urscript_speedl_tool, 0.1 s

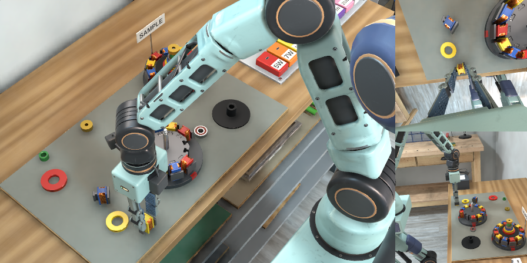R -105 1039 636, 0 100 0, 54 0 84, 30. Base. Camera 1106, 0 77 64, 100 0 0

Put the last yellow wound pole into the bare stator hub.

speedl(in_tool([0.000, 0.000, 0.000, 0.00, 0.00, 0.00]), a=5)
rq_move(254)
set_base([0.000, 0.000, 0.00])
